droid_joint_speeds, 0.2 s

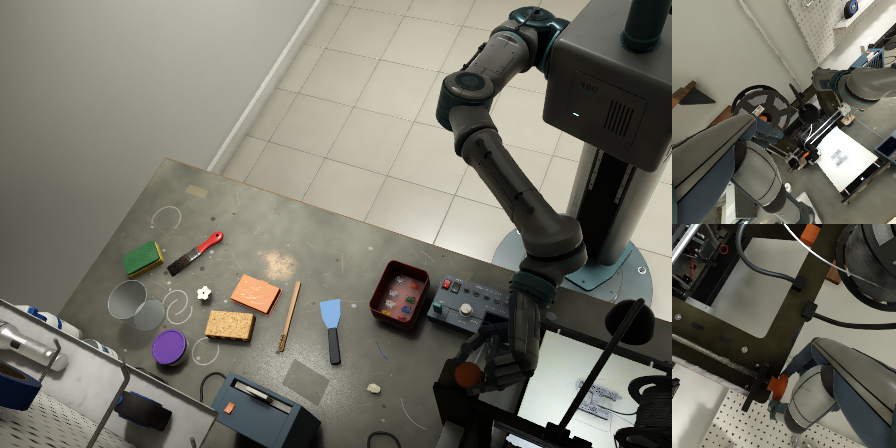R joints 109 -2 88 60 17 65 159, 729 127 1221, 86 -45 -26, 48 88 5, 11, tips 14 24 122, 16 69 123, 7 33 70, -8 29 64, -17 31 56. L joints 157 60 83 91 -19 -148 99, 399 301 1366, 0 0 -100, -99 -17 0, 93, tips 15 10 122, 21 -103 119, 4 -105 123, -13 -106 119, -28 -102 98. Torso joints 787. Camera 899 263 2063, -24 -46 -85, -66 72 -21

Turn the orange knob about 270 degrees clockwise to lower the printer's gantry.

[0.00, -0.01, 0.00, -0.02, 0.00, 0.00, -0.01, 1.00, 0.000, 0.000, 0.000, 0.000, 0.000, 0.000, 0.000, 0.000, 0.000, 0.000, 0.000, 0.000, 0.000, 0.000, 0.000, 0.00, 0.00, 0.00, 0.00, 0.00, 0.00, 0.00, 0.00, 0.000, 0.000, 0.000, 0.000, 0.000, 0.000, 0.000, 0.000, 0.000, 0.000, 0.000, 0.000, 0.000, 0.000, 0.000, 0.000]
